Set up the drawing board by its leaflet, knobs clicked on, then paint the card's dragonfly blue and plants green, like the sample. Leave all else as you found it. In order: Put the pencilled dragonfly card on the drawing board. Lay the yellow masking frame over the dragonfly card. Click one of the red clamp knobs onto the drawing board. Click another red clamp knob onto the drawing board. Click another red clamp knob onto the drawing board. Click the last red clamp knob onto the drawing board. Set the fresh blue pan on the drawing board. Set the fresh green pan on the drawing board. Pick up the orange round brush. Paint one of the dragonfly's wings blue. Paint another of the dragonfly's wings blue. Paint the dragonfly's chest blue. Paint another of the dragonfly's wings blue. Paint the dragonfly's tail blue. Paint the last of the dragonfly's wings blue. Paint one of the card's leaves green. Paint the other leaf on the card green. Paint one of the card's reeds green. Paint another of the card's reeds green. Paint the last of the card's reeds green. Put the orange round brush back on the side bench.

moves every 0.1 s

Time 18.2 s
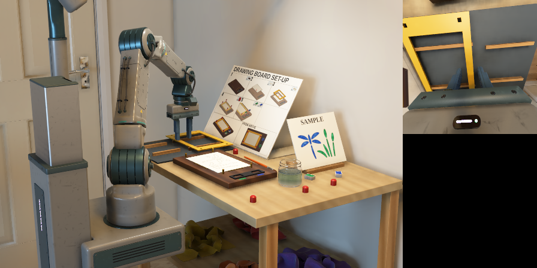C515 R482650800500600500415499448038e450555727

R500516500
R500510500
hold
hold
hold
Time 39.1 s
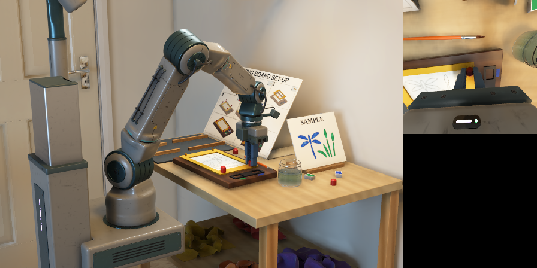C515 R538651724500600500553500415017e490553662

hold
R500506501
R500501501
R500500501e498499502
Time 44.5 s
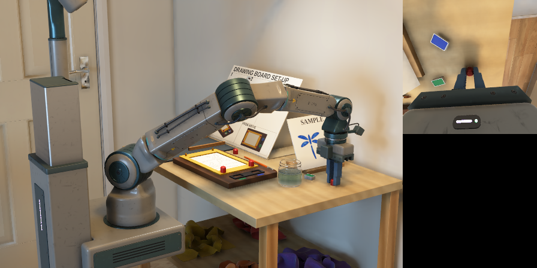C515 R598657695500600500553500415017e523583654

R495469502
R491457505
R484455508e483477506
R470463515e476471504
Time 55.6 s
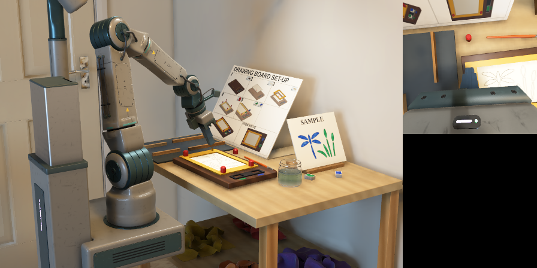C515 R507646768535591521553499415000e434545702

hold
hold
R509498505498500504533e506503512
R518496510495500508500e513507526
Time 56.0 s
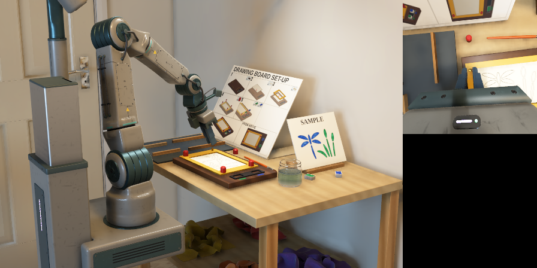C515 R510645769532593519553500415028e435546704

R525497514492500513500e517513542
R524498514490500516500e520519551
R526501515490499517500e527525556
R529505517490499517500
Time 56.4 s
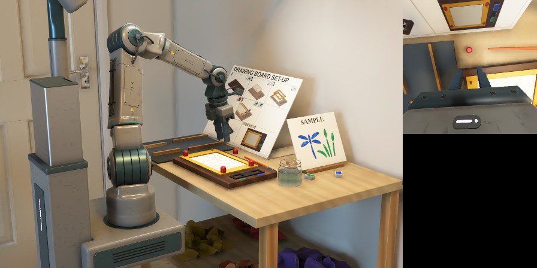C515 R520645775511599506553499415033e443553723

R529508516492500514500
R524509513495500508500
R515507508499500504500
R507503503500500501500
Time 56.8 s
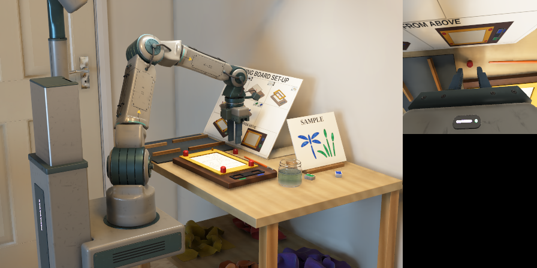C515 R528648780499600500553500415033e455562737

hold
R500499500
hold
hold
R500510500
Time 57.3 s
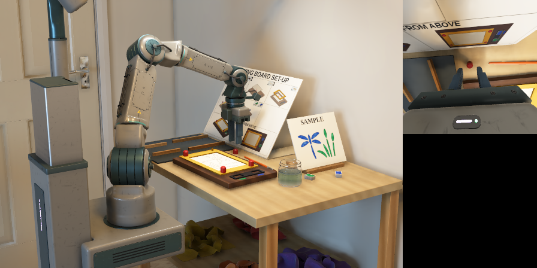C515 R529648780500600500553500415033e456563738

R501519500
R501524501
R500520500
R499512500
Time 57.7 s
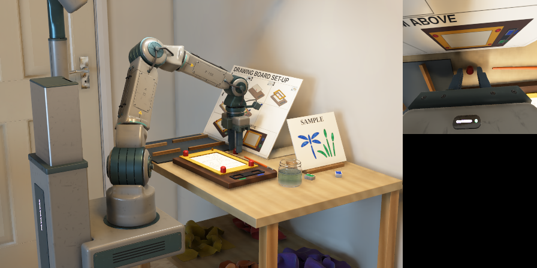C515 R529657780500600500553500415033e457565740

hold
hold
hold
R500500500500500500467
hold
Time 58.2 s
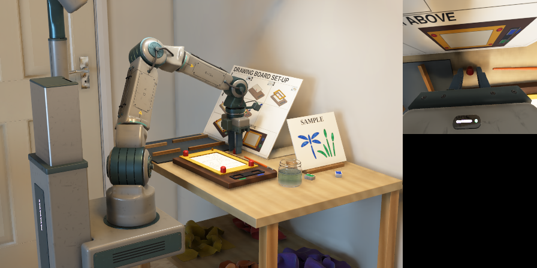C515 R529658780500600500553500415031e457565740

hold
hold
R498493498
R495482496
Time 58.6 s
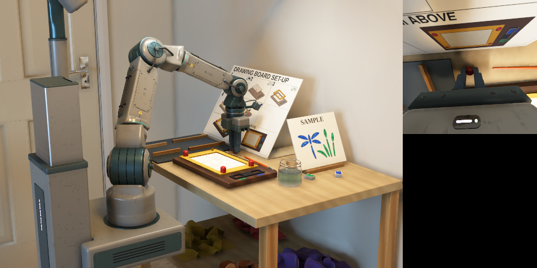C515 R528656780500600500553500415017e457565740

R488472492e487486484
R479468487e480481477
R469474482
R463486478
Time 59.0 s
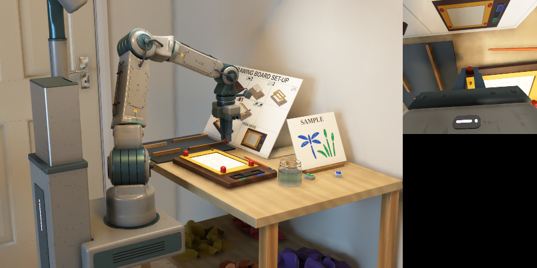C515 R518645774500600500553500415017e450557731

R465499479
R472506484
R483507489
R492504495
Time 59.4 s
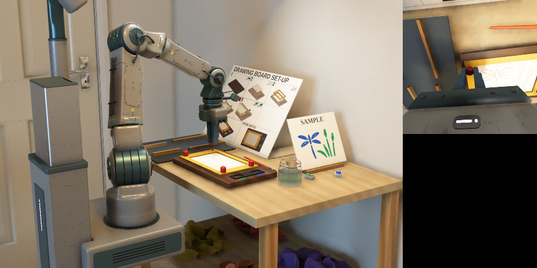C515 R508647768500600500553500415017e444551720

R498501499
hold
hold
R500503500
R500506500
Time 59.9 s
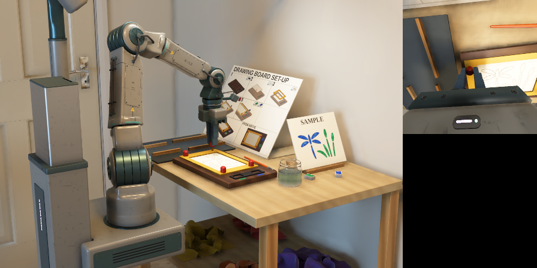C515 R508647768500600500553500415017e444551720

R500507500
R500505500
R500504500
R500505500
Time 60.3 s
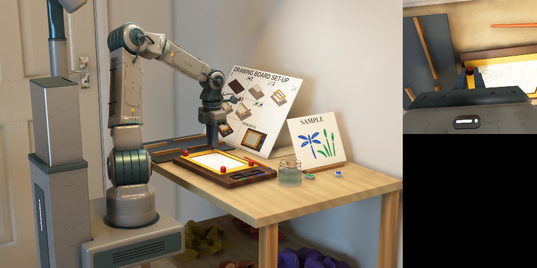C515 R508649768500600500553500415017e444552721

hold
R501501500
hold
hold
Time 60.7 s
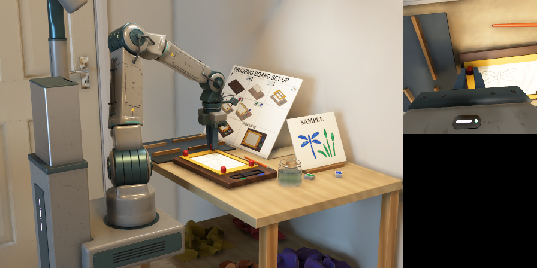C515 R508650768500600500553500415017e444552721

R501503500
R501507500e498503506
R501510500
R501512500
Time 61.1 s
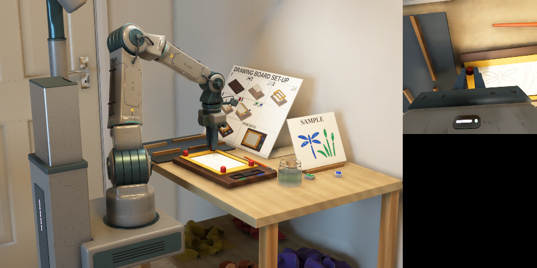C515 R508651768500600500553500415017e444553723

R501512500
R501511500
R501507500
R501502500
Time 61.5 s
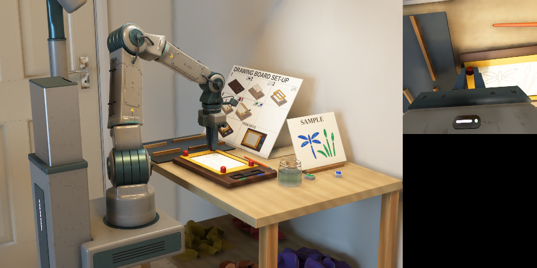C515 R508651768500600500553500415017e444553723

R501501500
hold
hold
R501500500
R501499500
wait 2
R500500500500500500500
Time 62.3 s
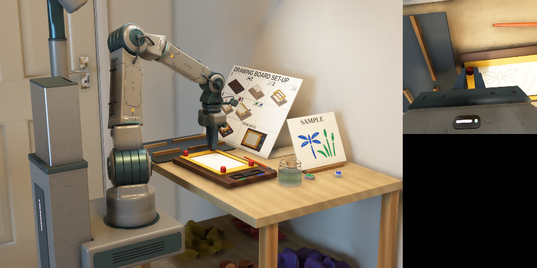C515 R508651768500600500553500415017e444552722

hold
hold
hold
R500500500500500500517
hold
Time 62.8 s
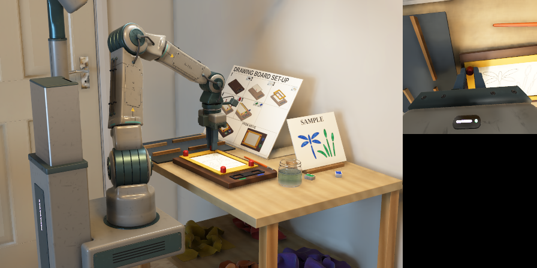C515 R508651768500600501553501415032e444552722

hold
hold
R502494499
R507480496499499500500
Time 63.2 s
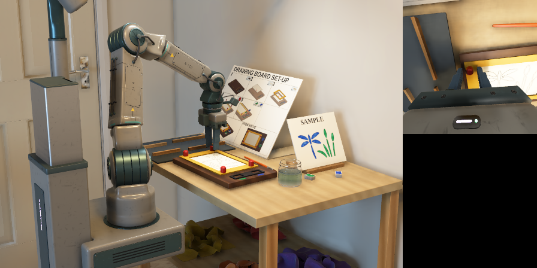C515 R509649768500600500553500415034e444552722

R515468492
R526462486500498500500
R538465480500497500500
R549474473500495500500e521501500
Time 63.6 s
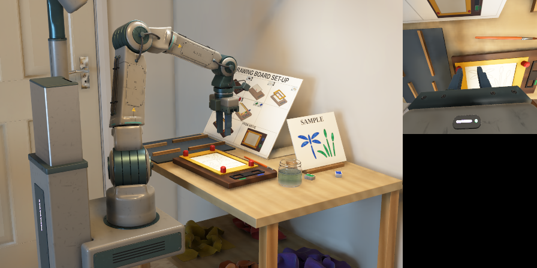C515 R520635761500600500556500417034e448550717

R554483467500494500500e525504506
R554489461500492500500e527504504
R551492455500489499500e528502499
R546496450500486499500e528502494
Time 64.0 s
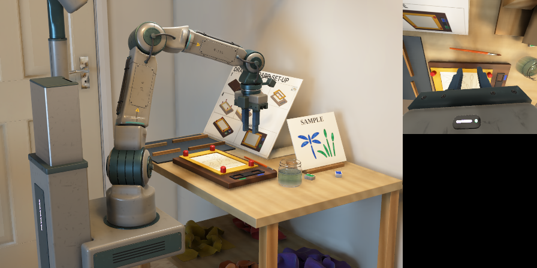C515 R542630745500600500567500426034e459551718

R544499449500483499500e529503494
R547500451500482500500
R552500458499481500500
R558500466499481499500
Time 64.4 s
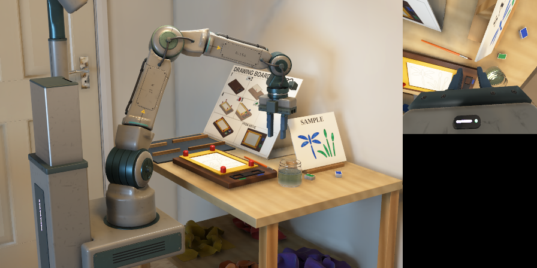C515 R562630726499600500584501445034e473554716

R562500475500480499500
R566500485500481499500
R566504492500482499500
R561512495500484499500e558541499
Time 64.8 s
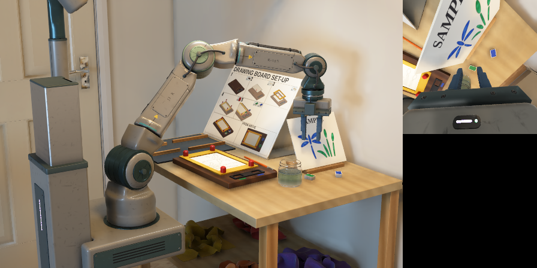C515 R588631720499600500595500469034e497566717

R552521494500487499500
R541531494500491499500
R531534493500494499500
R522533493500496500500
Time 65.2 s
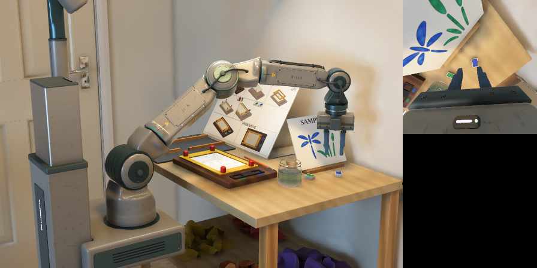C515 R604643716499600500598500481034e515580715

R515525495500497499500
R507513497
hold
hold
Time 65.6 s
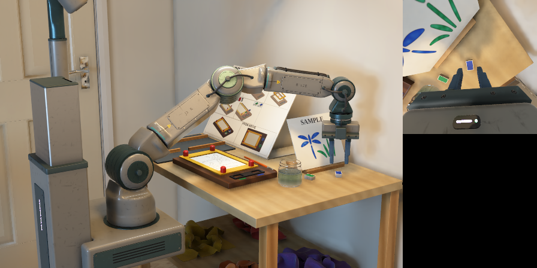C515 R606648715500600500598500483034e518584714

hold
R500510500500498500500
R500520499500497500500
R500524499
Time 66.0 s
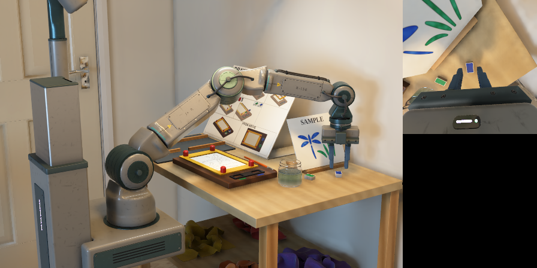C515 R606653715500600500599500485034e518585714

R500520500500499500500
R500512500
hold
hold
hold
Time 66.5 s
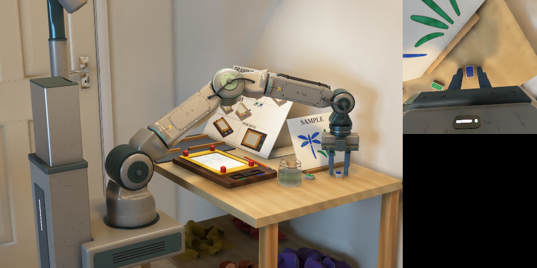C515 R606658715500600500599500486034e519586715

R500500500500500500466
hold
hold
hold
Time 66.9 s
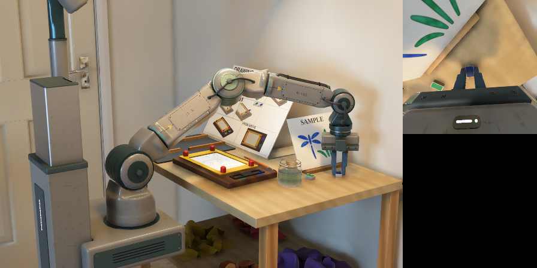C515 R606658715500600500599500486018e519586715

R499497500
R496484500e495494502
R491470499500501500500
R480461498500502500500
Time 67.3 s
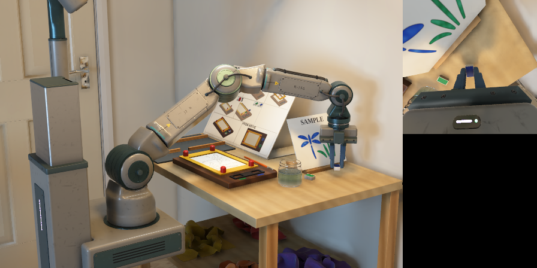C515 R604650715500600500599500485018e517584715

R469460497500503500500
R453467497500504500500
R441476496500506501500e446455503
R434485495500512501500e441457500
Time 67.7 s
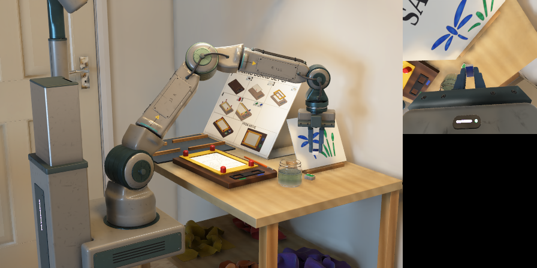C515 R584638714501600500598499478018e500567716

R434489494500519501500e441462496
R442494495500526501500
R450498496500532501500
R456505497500534501500
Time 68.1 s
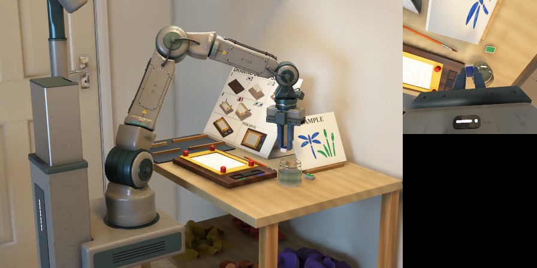C515 R563635712501600500585500448018e478554713

R456510497500532501500
R459520496500526501500
R464528497500519501500e478493495
R471530498500511501500e486497500
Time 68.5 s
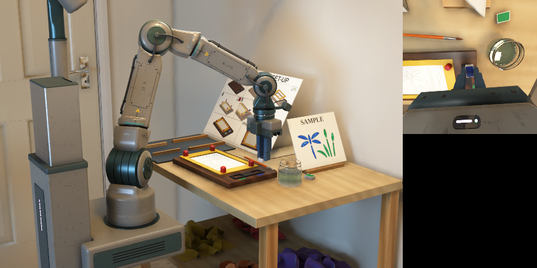C515 R545645711500600500559500419018e466549709

R479525499500506500500
R489515498
R496506499500501500500
hold
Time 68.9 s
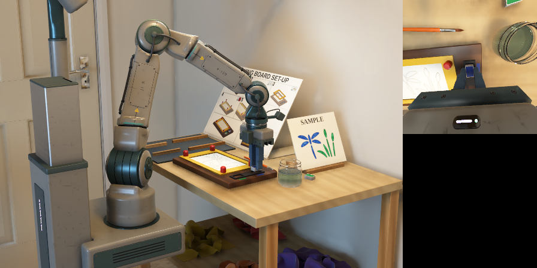C515 R541650710500600500556500417018e464548709

hold
R500502500
R500505500
R500506500
R500505499
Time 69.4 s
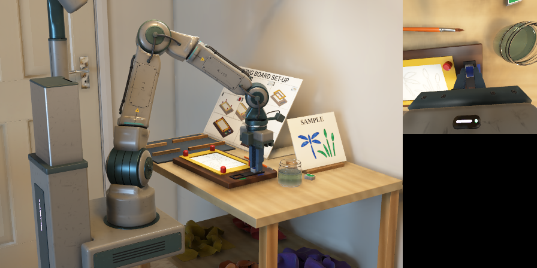C515 R541651710500600500556500417018e465549710

R500504499
R500504500
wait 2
R500500500
hold
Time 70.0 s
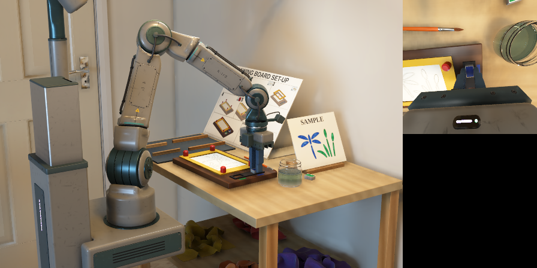C515 R541652710500600500556500417018e465549710

hold
hold
R500500500500500500527
hold
hold
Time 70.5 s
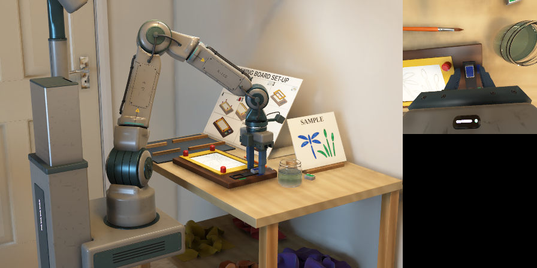C515 R541652710500600500556500417045e465549710

hold
R502496500
R505485500
R512473500
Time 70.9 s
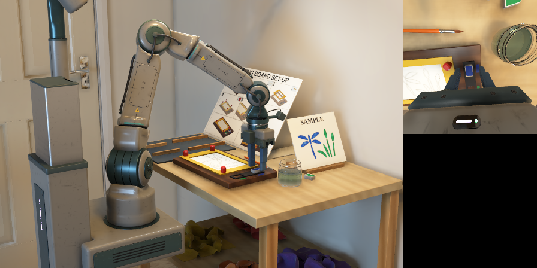C515 R542650710500600500556500417045e465548709

R521464500500499500500
R533464500500498500500
R546472499499496500500
R555485499499493500500e544523525
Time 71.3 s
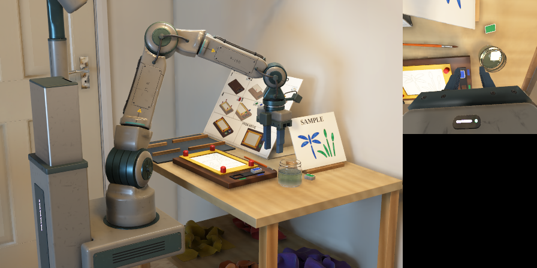C515 R557635710500600500559500419045e470550711

R558500500500490500500e551528522
R553513500500489500500e550529515
R544524499500492500500e543527510
R533529499500495499500e534523507
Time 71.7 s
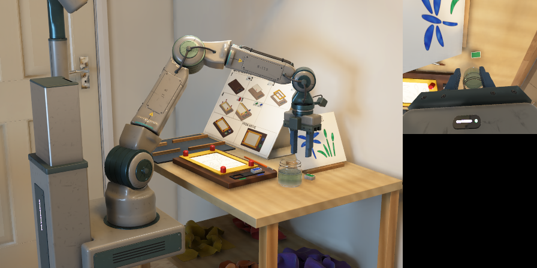C515 R577641710499600499569500427045e490562718

R524528500501497499500e525519505
R516521500
R508512500
hold
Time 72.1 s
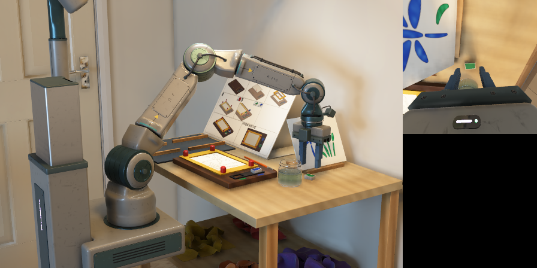C515 R583649710500600500570500429045e498568720

hold
hold
R500510500500501500500
R500519499
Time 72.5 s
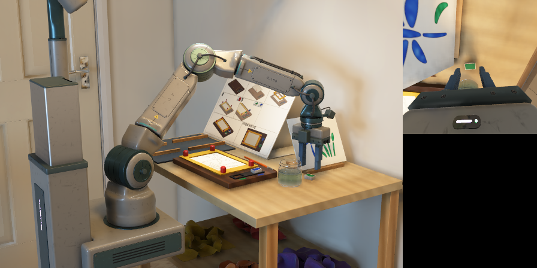C515 R583651710500600500570500428045e498568720

R500524499
R500519500
R500511500
hold
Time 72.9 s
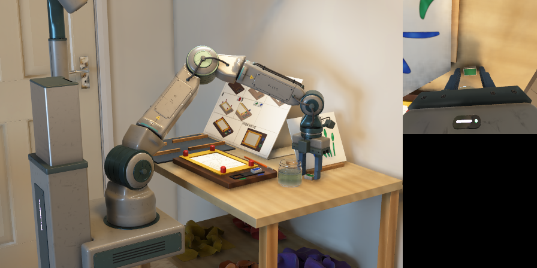C515 R583658709500600500569500428045e500570721

hold
R500500500
R500500500500500500460
R500500500500500500460
R500500500500500500470
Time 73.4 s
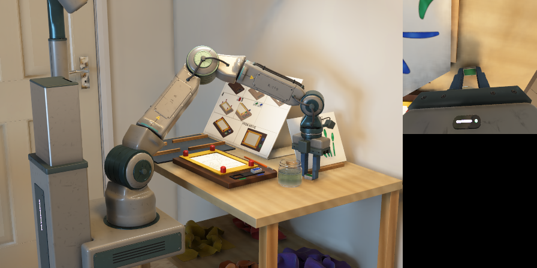C515 R583658709500600500569500428029e500570721

hold
R499498500
R497485499
R495469499500498500500
R492456499500496500500e483483493
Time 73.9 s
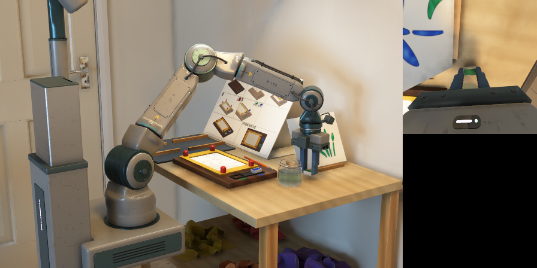C515 R582652709500600500570500429029e498568720

R487454498500492500500e479481492
R476462496500484500500
R467474494500475500500
R461487493499469500500
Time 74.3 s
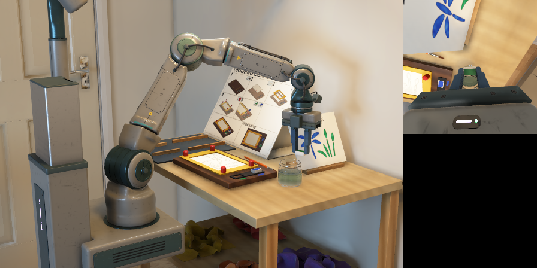C515 R575637708500600501581500441029e487558714

R460496494499467500500
R460500494499466501500
R460500494500466501500
R460500493500467500500
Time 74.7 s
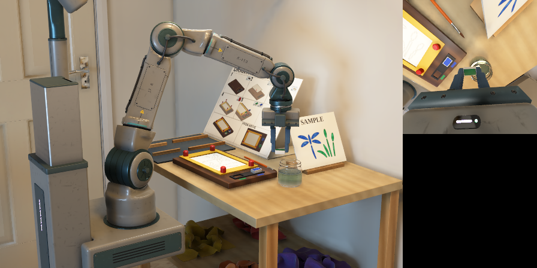C515 R557635705500600500600500490029e473548703

R459500493500467500500
R458504493499467500500
R458511494499468500500
R460520494500474500500
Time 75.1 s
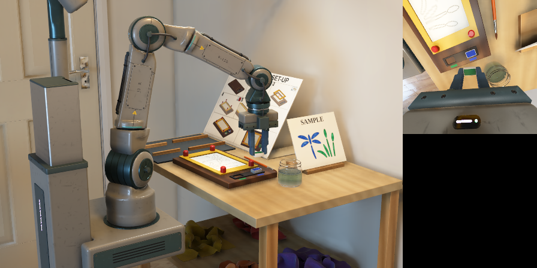C515 R542637703501600500595500531029e460543687

R464527494500481501500
R472529495500487501500
R479526497500492500500
R489515499
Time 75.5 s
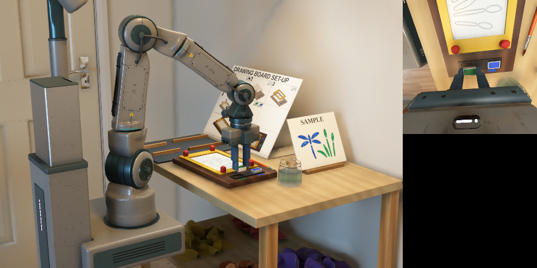C515 R527648701500600500583500555029e456542681

R496505500500499500500
R500500500
hold
hold
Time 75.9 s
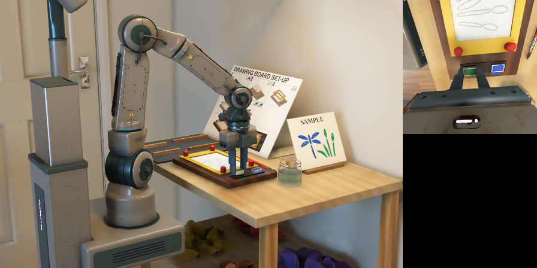C515 R526650701500600500583500556029e456542680

R500502500
R500505499
R500506499
R500505500
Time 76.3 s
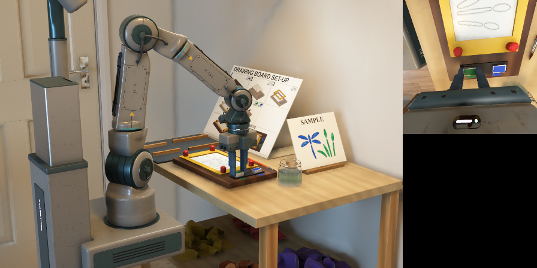C515 R526651701500600500583500556029e457542681

R500504500
R500503500
R500502500
hold
hold
R500500500
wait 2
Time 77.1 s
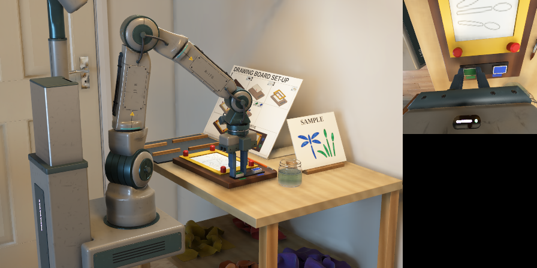C515 R526652701500600500583500556029e457542682

hold
R500500500500500500510
R500500500500500500509
hold
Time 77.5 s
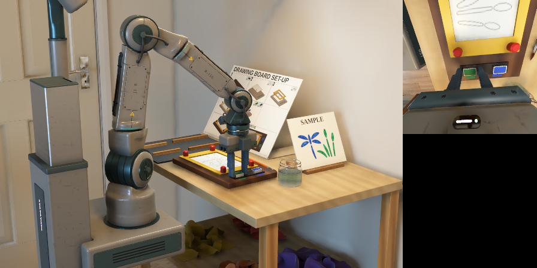C515 R526652701500600500583500556038e457542682

hold
R502495502499500500500
R507484508497501498500
R514476516491502495500
R524477527481503489500
